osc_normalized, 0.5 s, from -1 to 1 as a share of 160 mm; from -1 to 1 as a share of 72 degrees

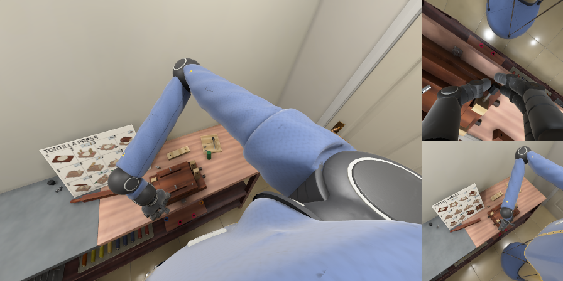R 437 71 937, 11 -1 -99, -43 90 -6, 11, tips 0 -14 173, 15 12 175, -15 27 179. Base. Head -30 49. Camera 124 -41 1703, 57 -33 -75, -50 -87 0

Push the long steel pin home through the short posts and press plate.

[-0.099, 0.006, -0.002, 0.002, 0.000, -0.024, 0.56, 0.000, -0.053, 0.011, 0.000, 0.020, 0.006, 0.000, -0.028, -0.002, 0.000, 0.000, 0.000, 0.000, 0.000]
